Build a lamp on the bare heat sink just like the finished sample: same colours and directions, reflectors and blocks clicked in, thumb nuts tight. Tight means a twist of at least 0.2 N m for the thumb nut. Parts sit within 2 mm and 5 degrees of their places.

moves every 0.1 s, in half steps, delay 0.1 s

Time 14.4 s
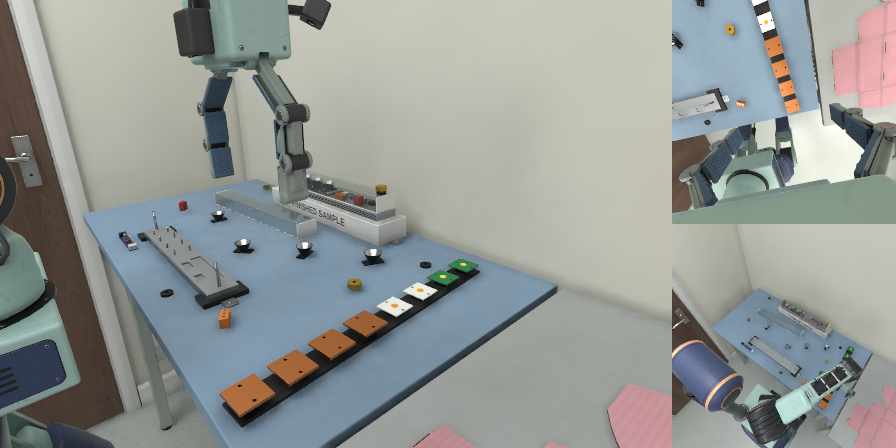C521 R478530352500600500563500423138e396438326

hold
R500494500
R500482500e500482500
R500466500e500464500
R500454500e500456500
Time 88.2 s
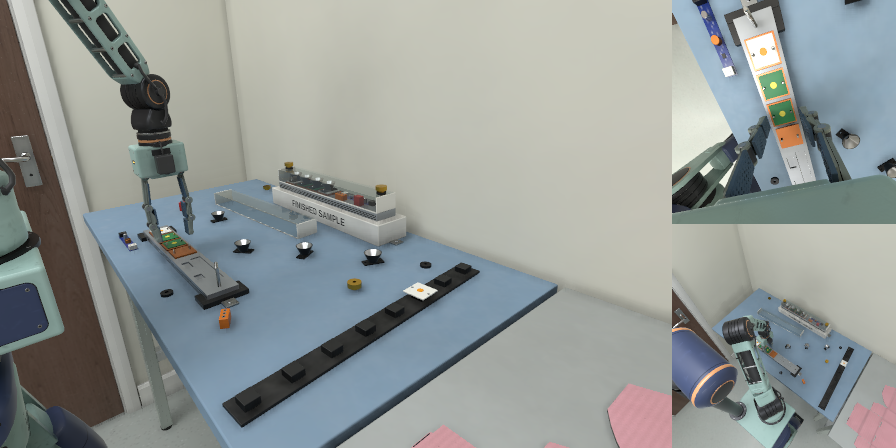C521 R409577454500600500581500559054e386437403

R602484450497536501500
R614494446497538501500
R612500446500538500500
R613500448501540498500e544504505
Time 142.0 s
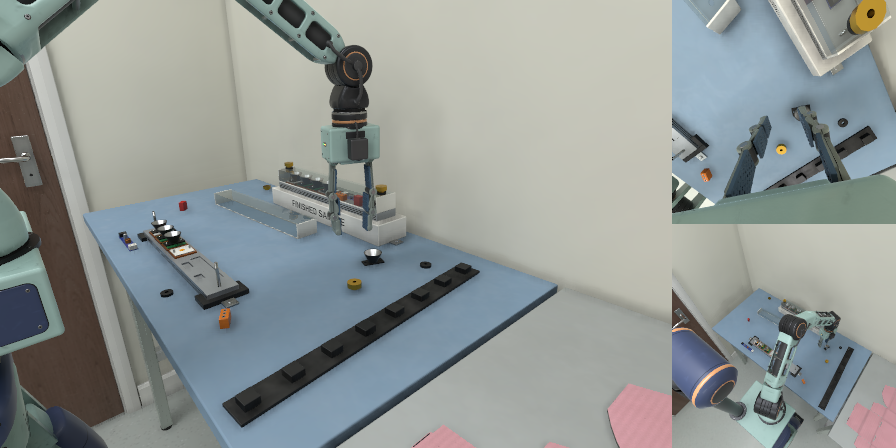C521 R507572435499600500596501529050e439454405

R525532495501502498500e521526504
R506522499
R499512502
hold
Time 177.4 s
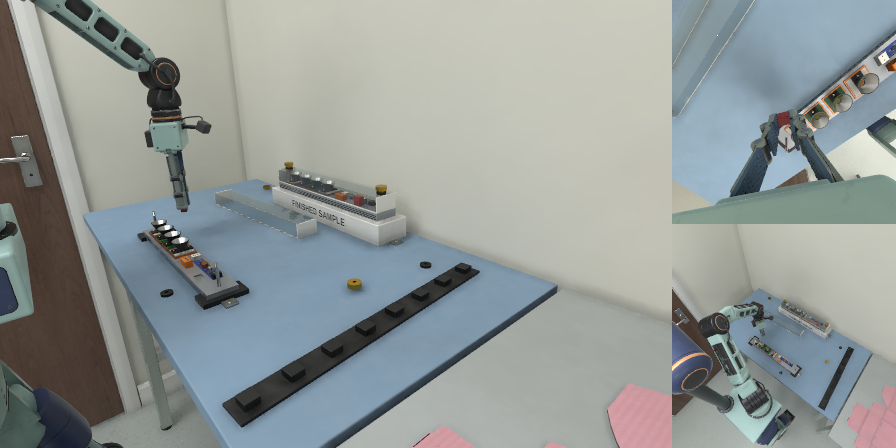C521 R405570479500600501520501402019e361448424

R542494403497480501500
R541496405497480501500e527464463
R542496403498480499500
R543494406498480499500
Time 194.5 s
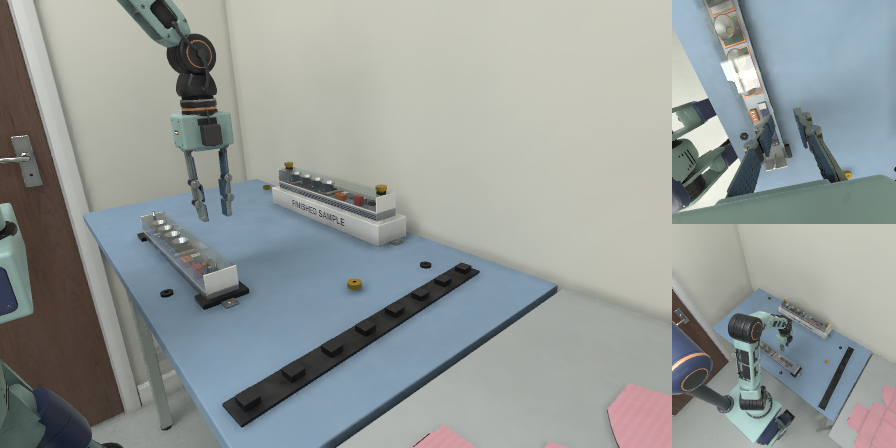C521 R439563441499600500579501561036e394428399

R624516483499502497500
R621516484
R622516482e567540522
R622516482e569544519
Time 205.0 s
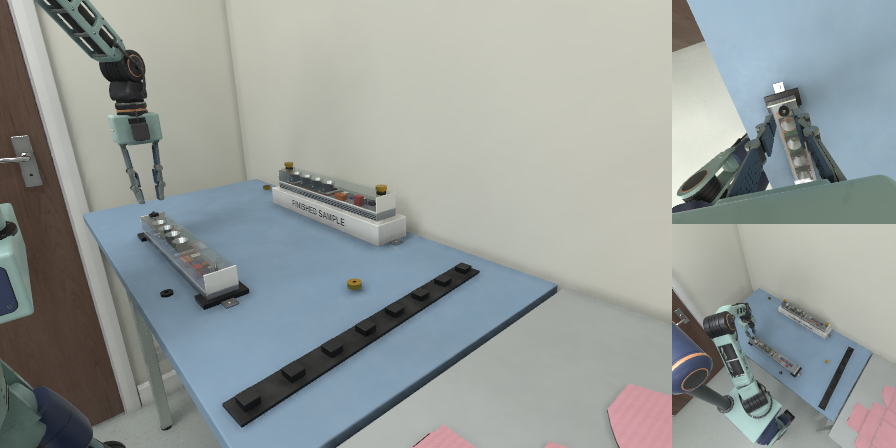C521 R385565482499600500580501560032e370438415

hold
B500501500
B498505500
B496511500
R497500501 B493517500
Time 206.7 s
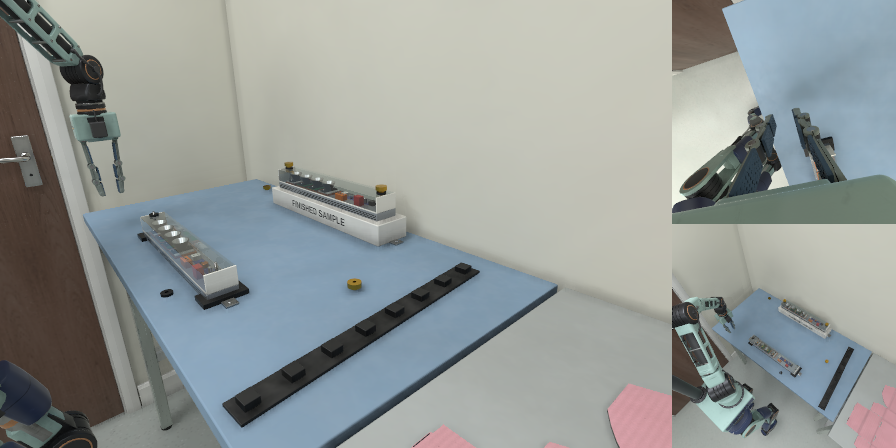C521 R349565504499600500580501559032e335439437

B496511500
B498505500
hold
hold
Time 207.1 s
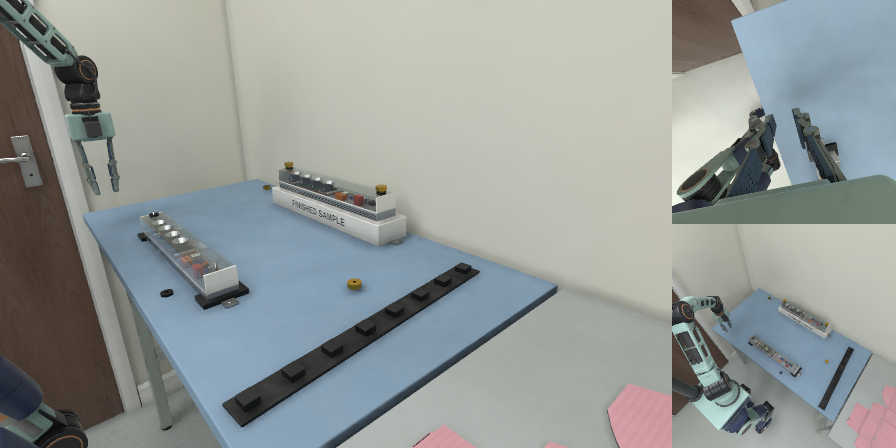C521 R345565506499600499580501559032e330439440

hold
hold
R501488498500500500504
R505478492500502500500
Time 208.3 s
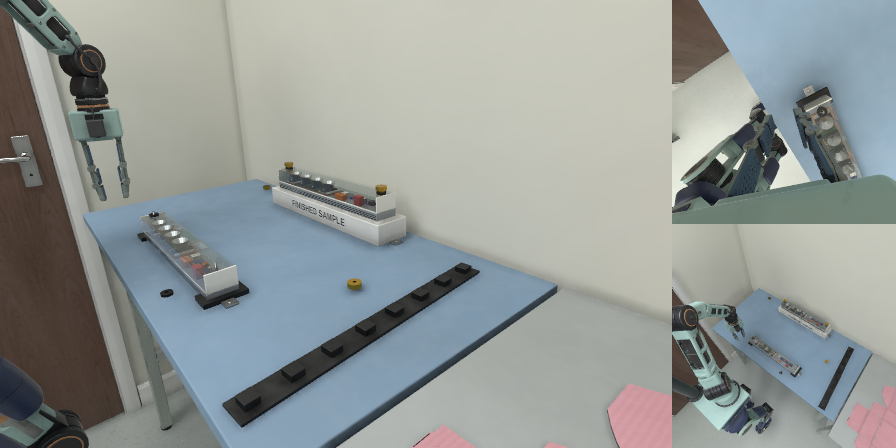C521 R369562475499600500593501537036e340427422

R571506406498522499500e526486467
R573508404498522499500e527488470
R571506406498522499500e528490473
R574506405498522499500e529494478
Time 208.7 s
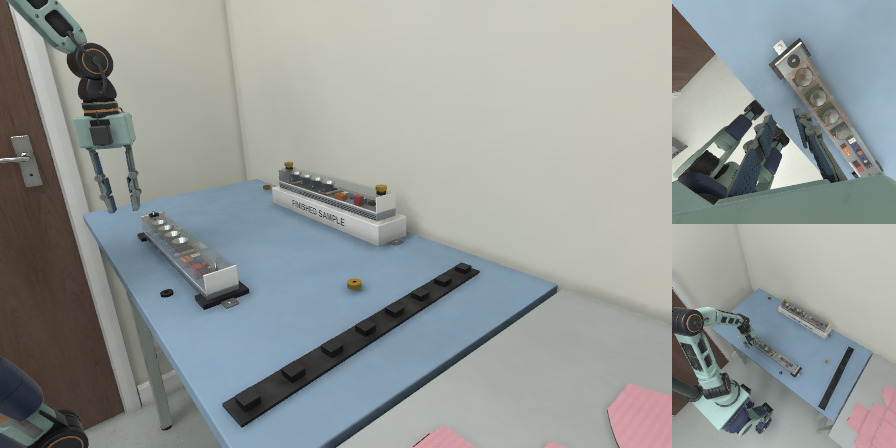C521 R383563457499600501597501523036e345425417

R573506407498522499500e528496483
R573508404498524499500
R573506404498524499500
R574506405498522499500
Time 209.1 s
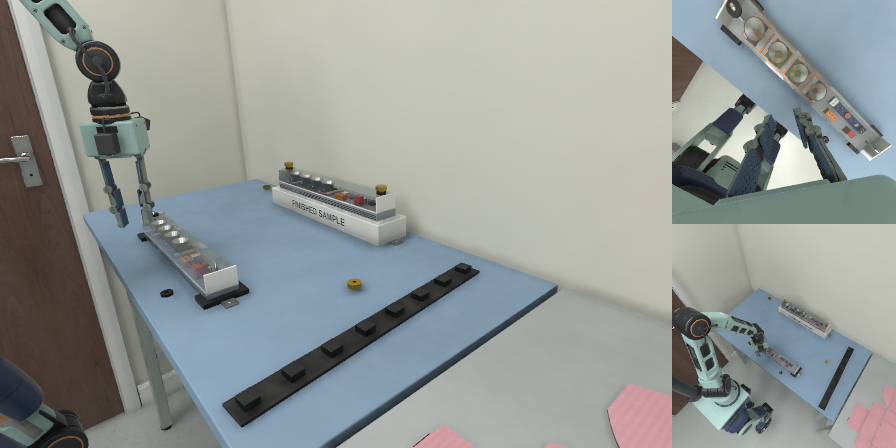C521 R401565433499600501600501503036e354424411

R573506407498522499500
R570510412498522499500
R558526426498516499500
R547546443498512499500
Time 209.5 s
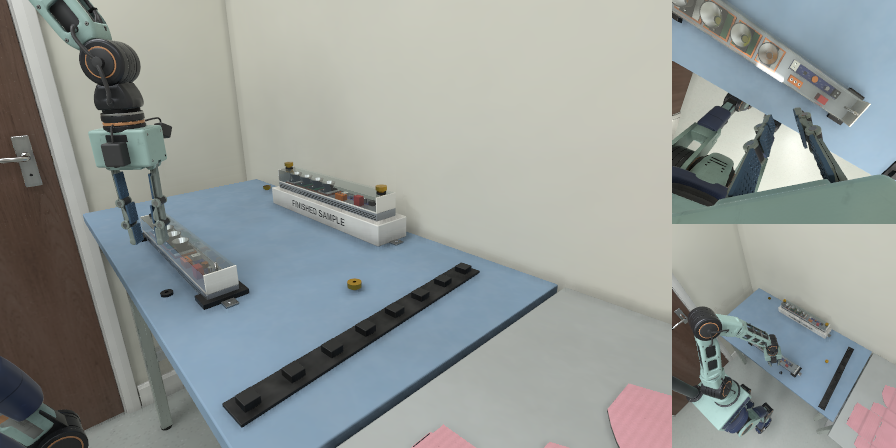C521 R415566416499600501599501489036e361425410

R530562465497508498500e568536531
R515570481498506499500e563538527
R507556493e549530516
R504532498
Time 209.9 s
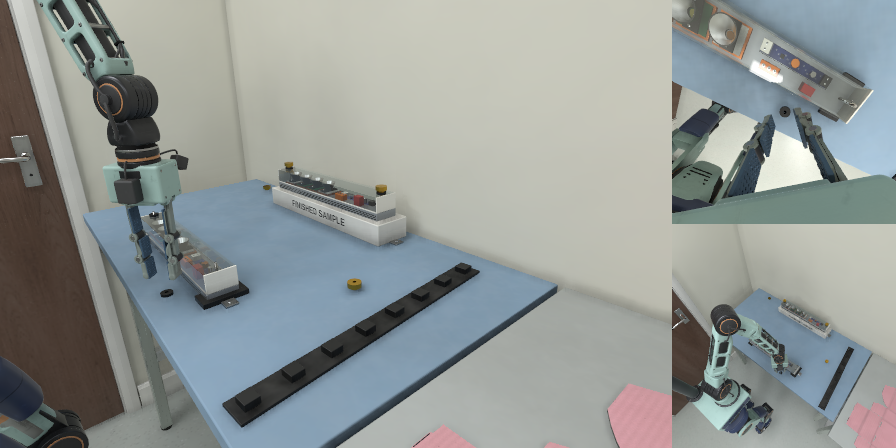C521 R421582408499600500599501483036e379434416

R500514500
R499506502
hold
R500500500
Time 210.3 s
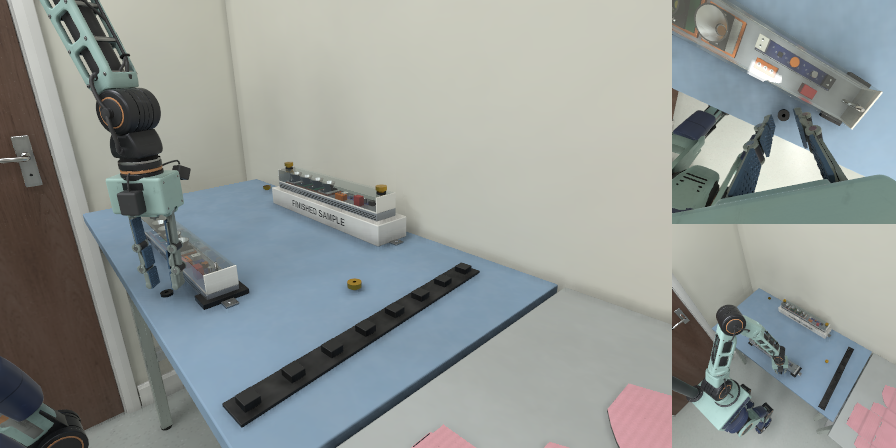C521 R421584408499600500599501483036e381435416

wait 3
R499510502
R497520501
R500522500
R500520500499500497500
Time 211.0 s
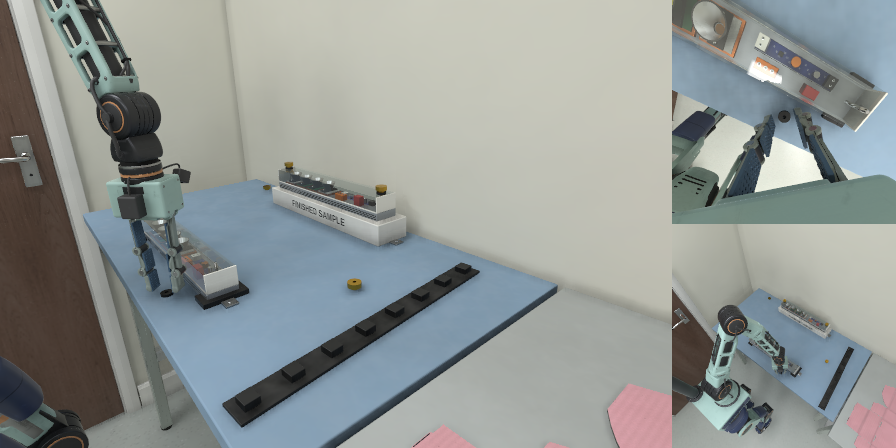C521 R421586408499600500599501483036e383436416

hold
hold
R500506500500500500474
hold
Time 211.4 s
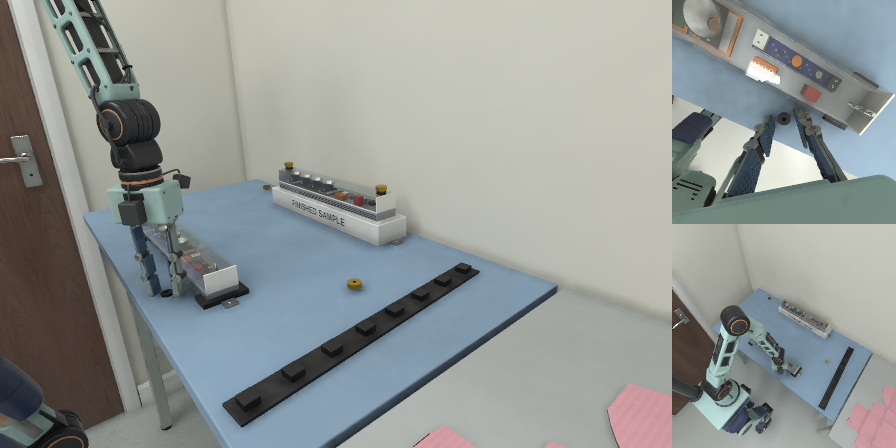C521 R421588408500600500599500483035e385437416

R500506500500500500500
hold
hold
hold
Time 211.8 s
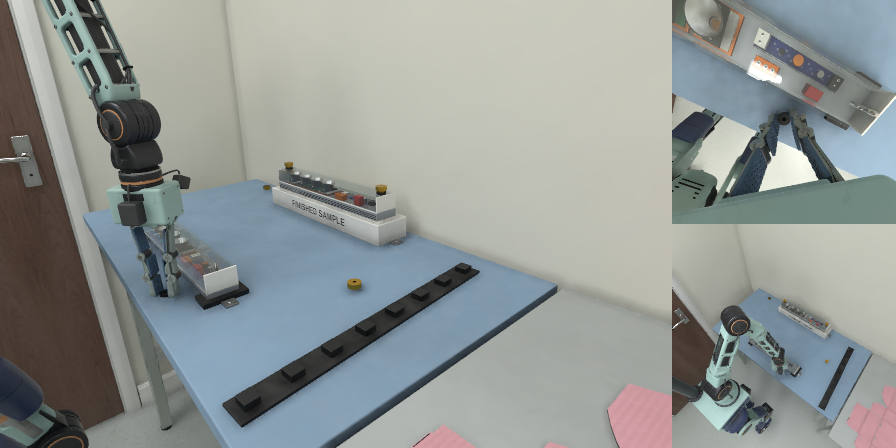C521 R420588408499600500599501483021e385437416

hold
hold
R504492501
R503478499
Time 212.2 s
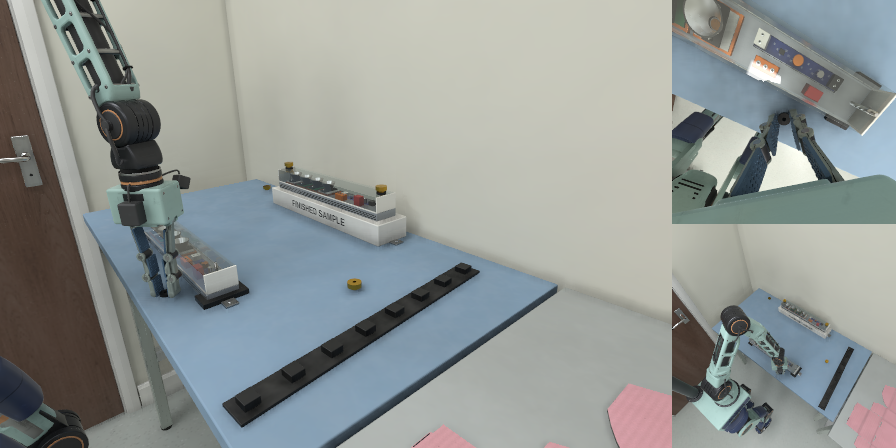C521 R421587409500600500599500483020e384437416

R498460499
R498444499
R504438501
R513440499
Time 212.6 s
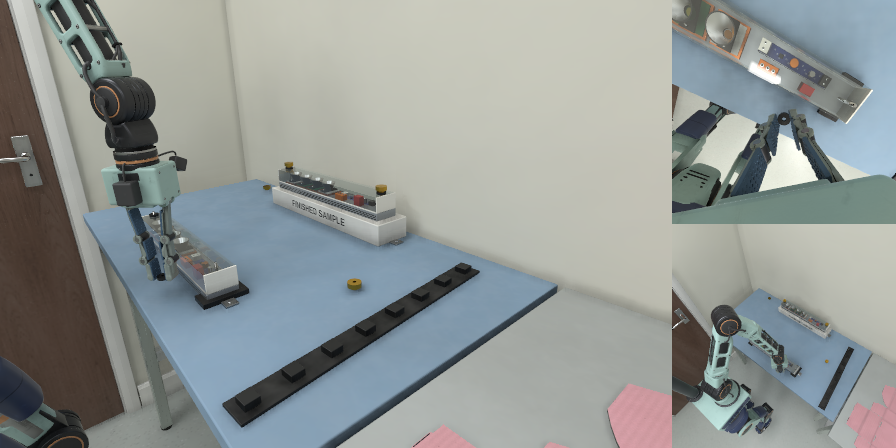C521 R421578408501600501599500483020e377432414

R531448496
R552458494e498500506
R575474492
R588490493
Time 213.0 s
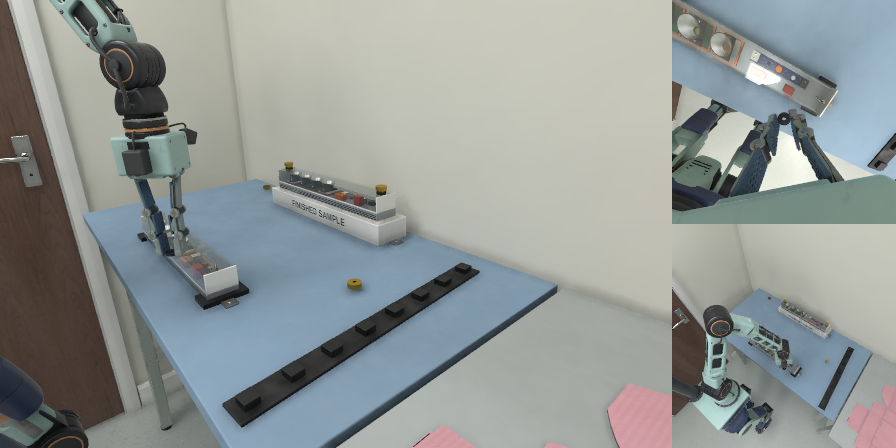C521 R429567408500600501599500484020e371429413

R579504492
R558510495
R533514498
R514518500
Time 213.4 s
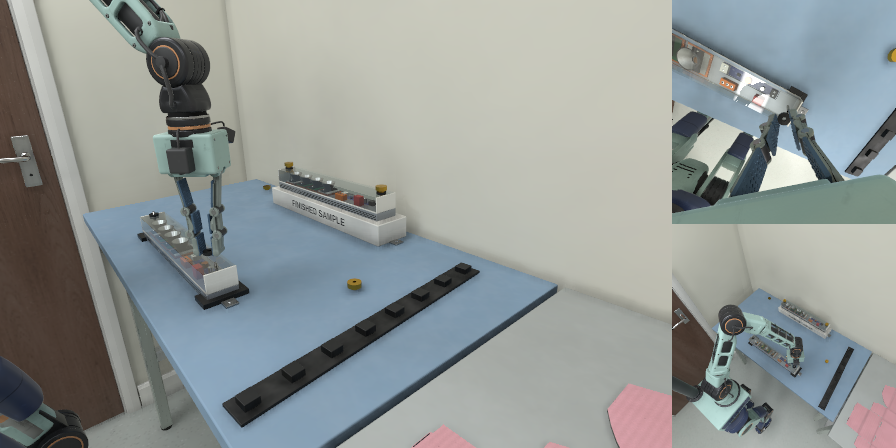C521 R445569406499600500599501484020e383436416

R504514501
R503506499
hold
hold
hold
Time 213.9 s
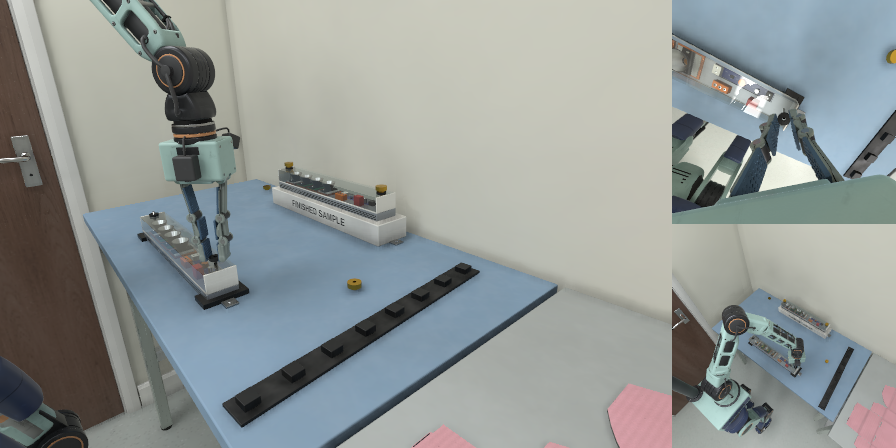C521 R446570406500600501599500484020e384437417

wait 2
R498504499
R498508499
R500510500
R500510500
hold
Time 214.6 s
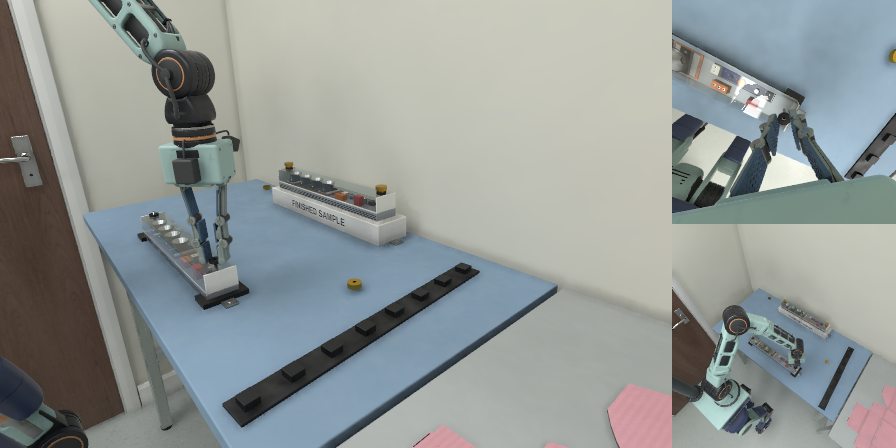C521 R446572406500600500599500484020e386438417

hold
hold
R500504500
R500508500
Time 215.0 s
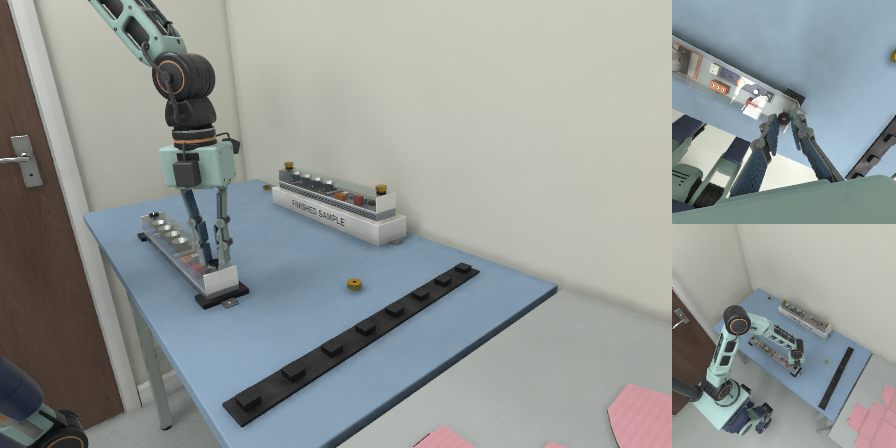C521 R445573406500600501599500484020e386438417

R500510500
R500508500
R500506500
hold
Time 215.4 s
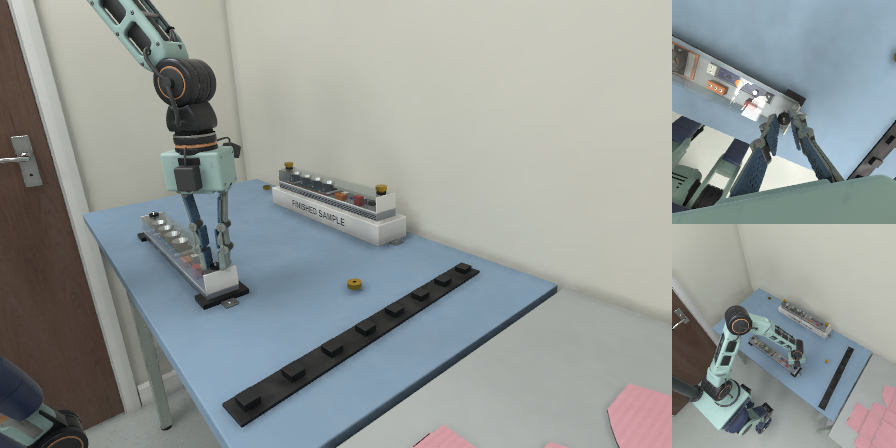C521 R446574406500600500599500484020e387439417

hold
R500502500499500502512
hold
hold
hold
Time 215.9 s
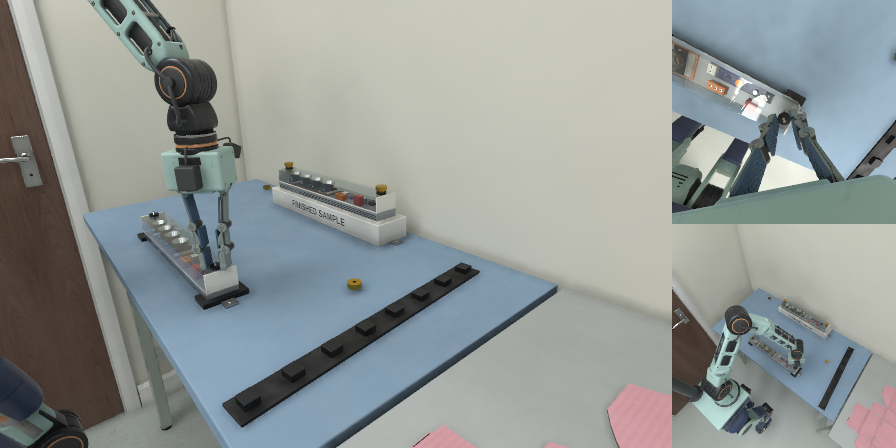C521 R446574406500600500599500484032e387439417

R500496500
R500486500
R508472498
R524458499
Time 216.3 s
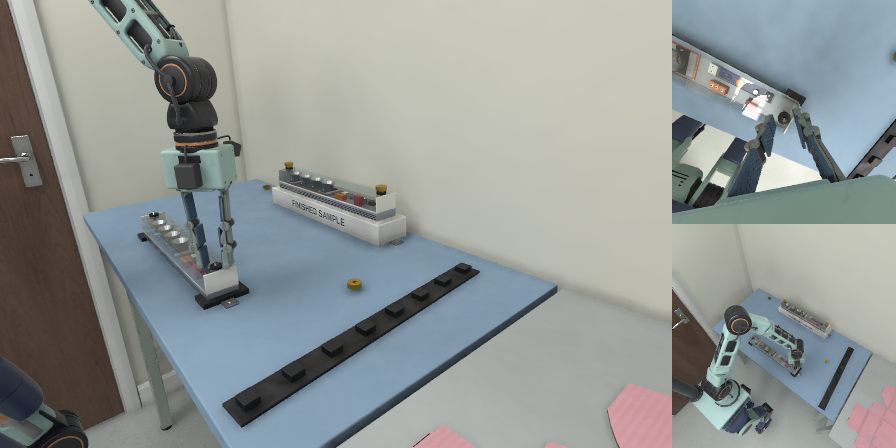C521 R445573406500600500599500484032e386438417

R551464502502500501508
R583482504e540534512
R602504505500500500500
R611516506
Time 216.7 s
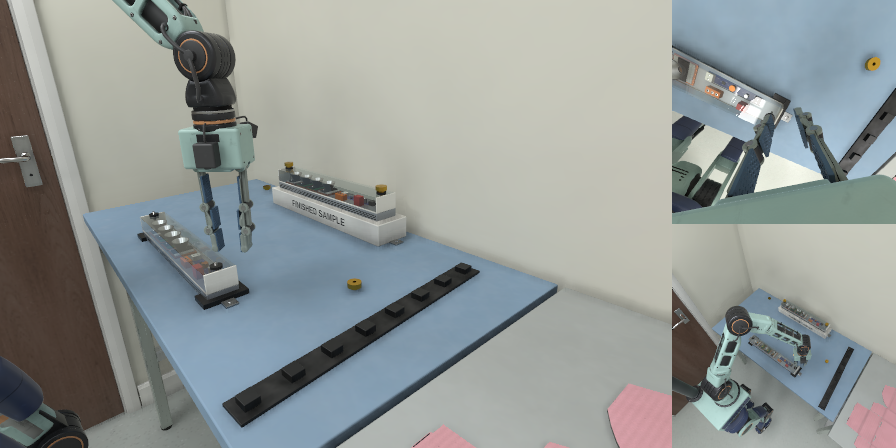C521 R456566407499600501599501484041e389441417

R610522503
R615526504
R612526504
R612524504
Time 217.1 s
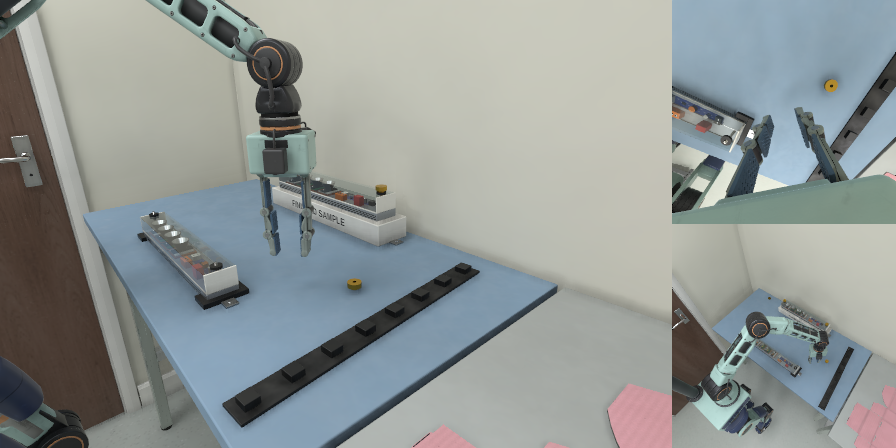C521 R481571408498600501599502484040e406457418

R598528504502502497500
R574536503
R547536502
R522528503
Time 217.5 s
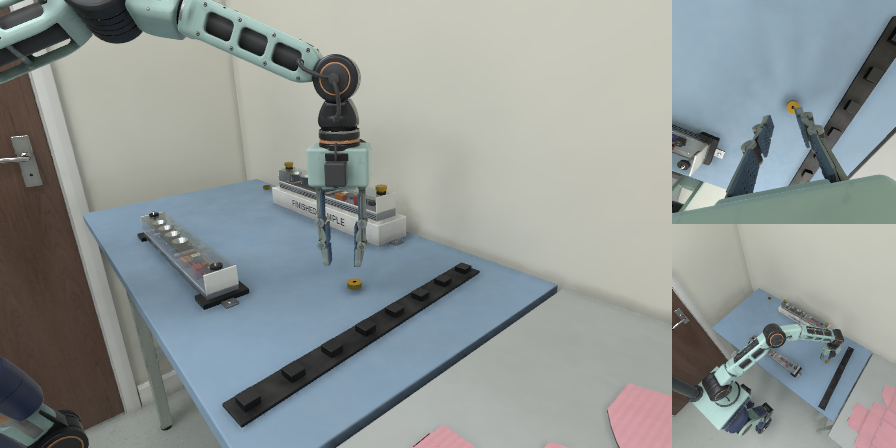C521 R501577409498600501599502483040e419476412

R509518501
R503510499499500497500
hold
R500502500
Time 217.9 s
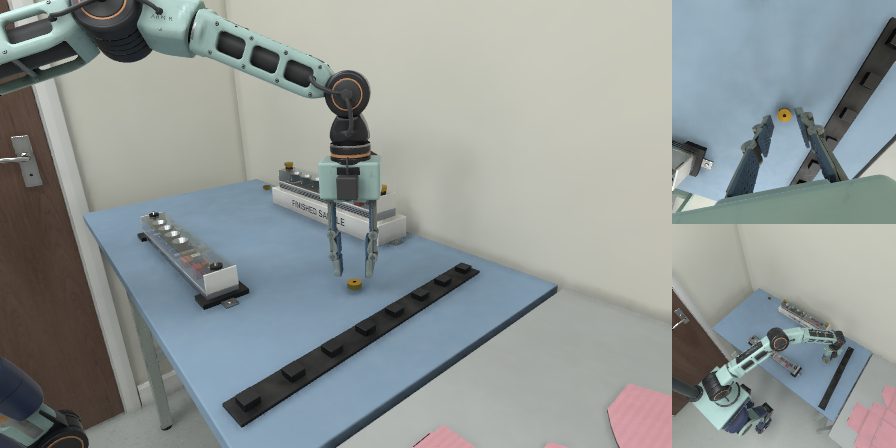C521 R504582409499600501599501483040e422481411

hold
hold
hold
hold
R500514500e503512507
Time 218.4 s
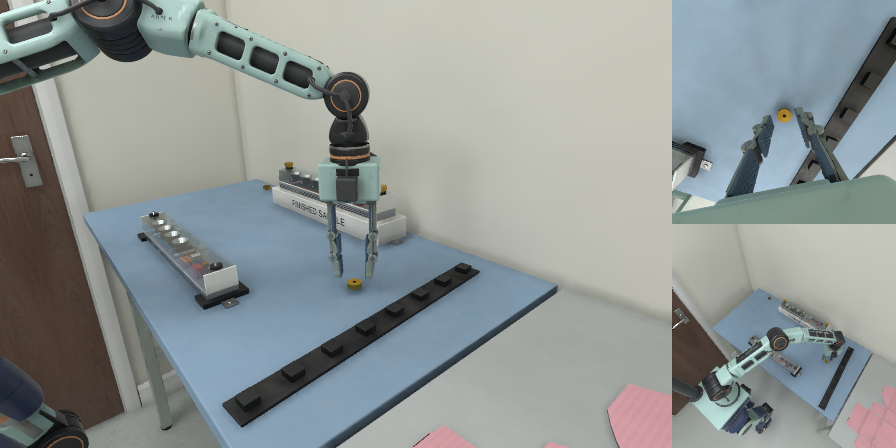C521 R504582409500600501599501483040e421481411

R500528500
R500532500
R499524497
R498514499
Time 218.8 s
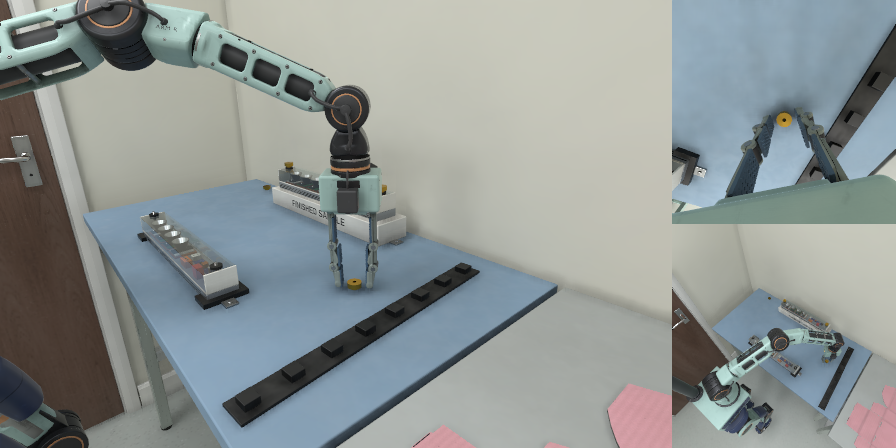C521 R504587408500600501599501483040e422484412

hold
R502502501500500500490
R502502501500500500474
hold
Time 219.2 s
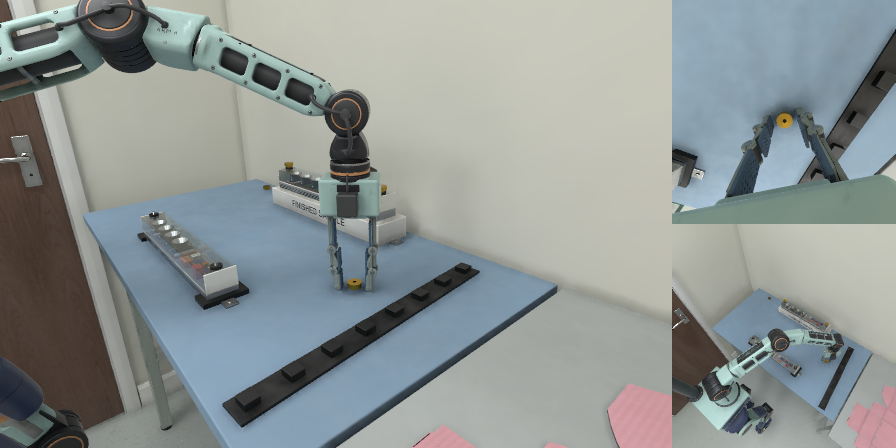C521 R504588408499600501599501483032e423485412

hold
hold
hold
hold
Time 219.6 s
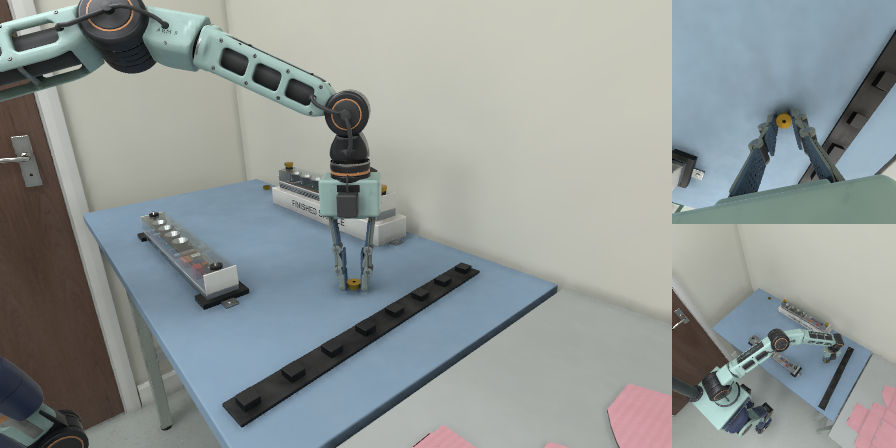C521 R504589408499600501599501483024e423485412

hold
R500486500
R496470502
R482456510500492500500
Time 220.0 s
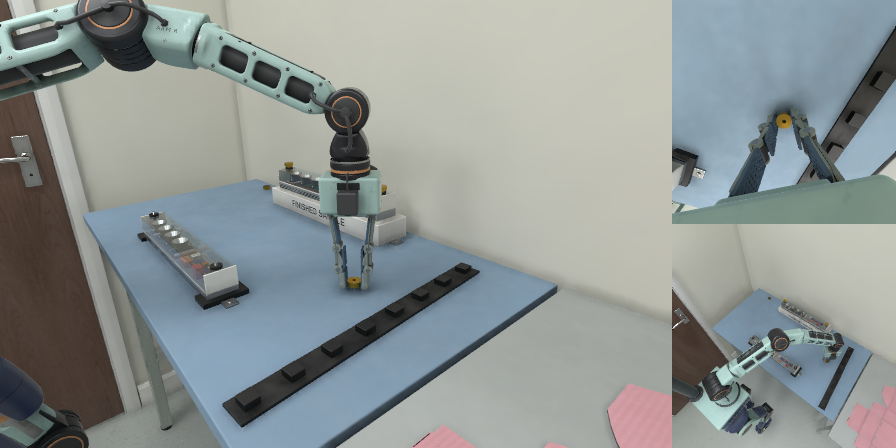C521 R504587409500600501599500483024e422484412

R464454522500482500500
R443460536499472502500
R423470548499464502500
R412480554499460502500e441428538
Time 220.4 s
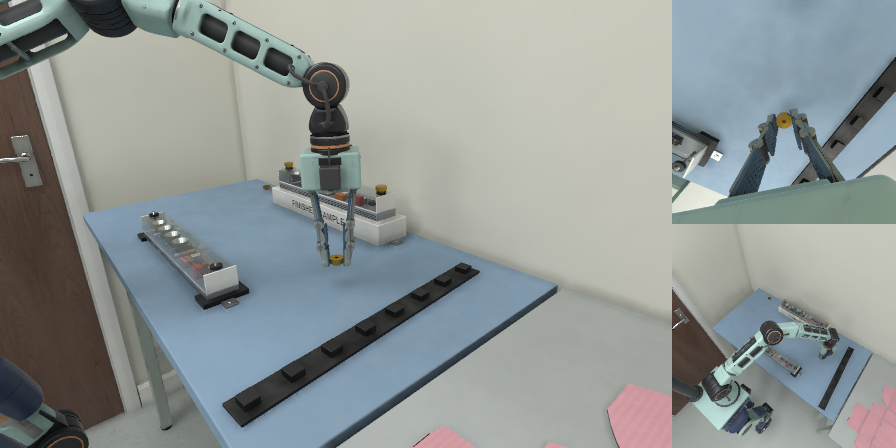C521 R495578414500600501600500499024e416472416

R408486557499458502500e439436534
R408490557499456502500e440442525
R407488558501454503500e442444519
R408488557501456503500
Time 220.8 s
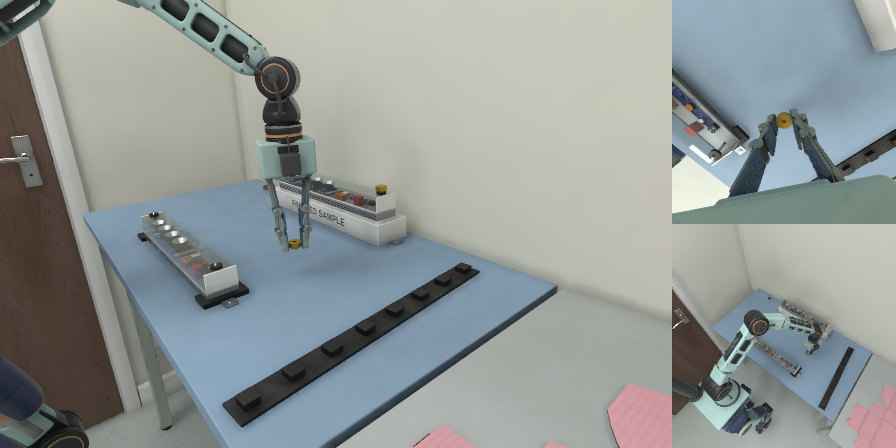C521 R472574428500600501593499536024e399453424

R409490558499458502500
R408490557499456502500
R408488557499456502500
R408488557499456502500
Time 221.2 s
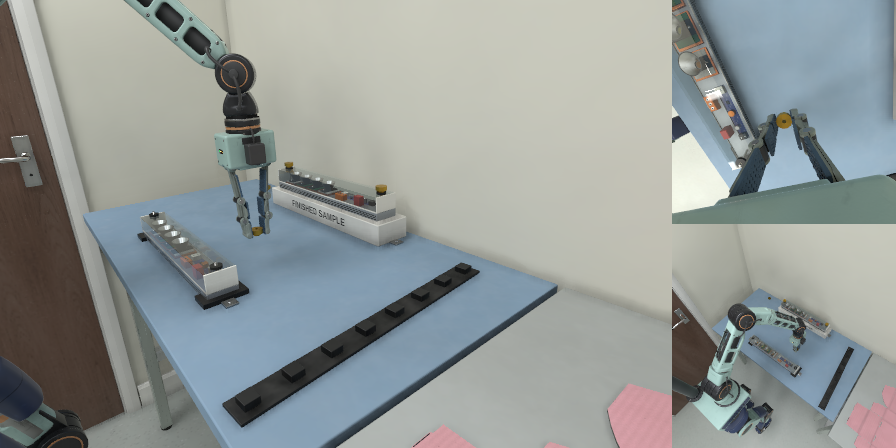C521 R454572439500600501579500561024e390445425

R409488558499456502500e446470505
R409488558501456503500e446474505
R411488556501458503500
R409488558500458500500
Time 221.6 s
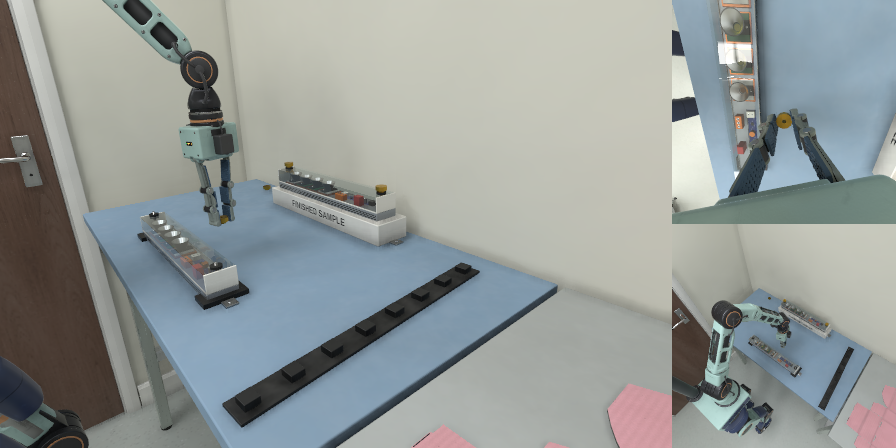C521 R431569453499600500551500586024e374437426

R411490556500458500500
R409490555501456503500
R408488557501456503500
R409488558499456502500
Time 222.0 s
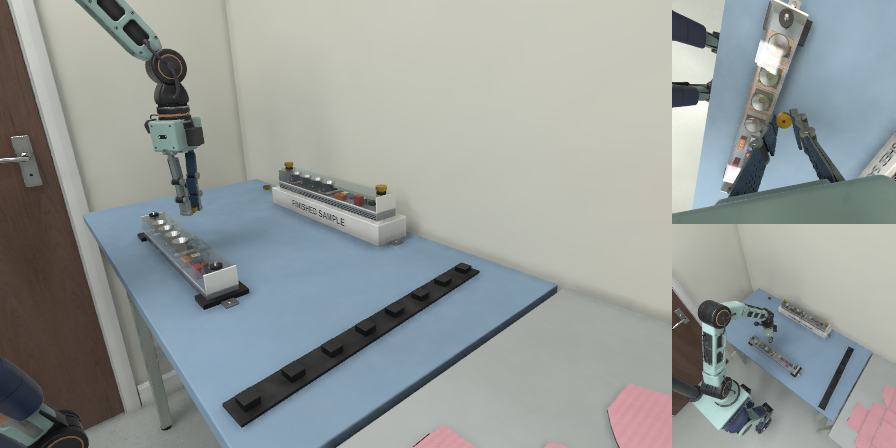C521 R411566466499600500520500598024e365432425

R411488556499456502500e460492507
R413488556502458501500
R416492552502460501500
R431506543500468500500
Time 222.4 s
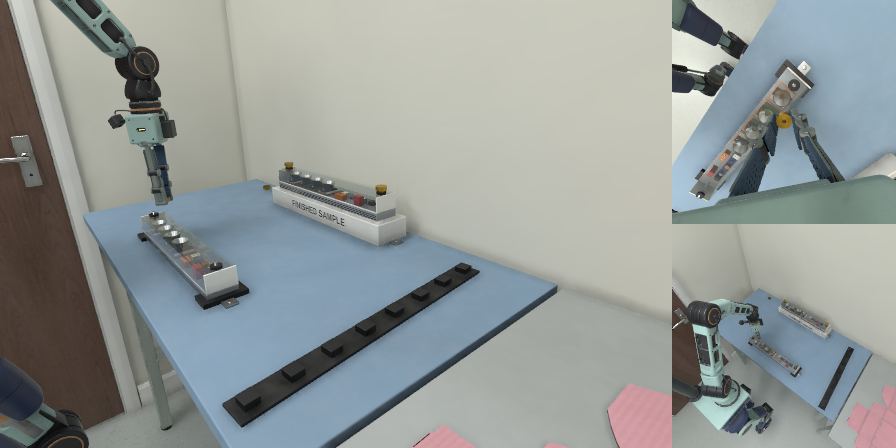C521 R394564476499600500492500600024e359431426

R450522532499478502500
R475528517501488503500
R491526506502494501500
R499516502
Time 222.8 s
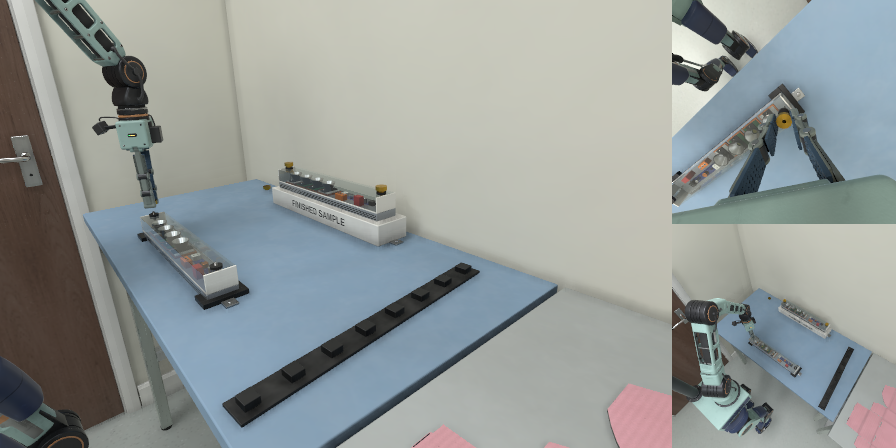C521 R385569482499600499477501597024e356433430

R500508500
hold
hold
R500500500
hold
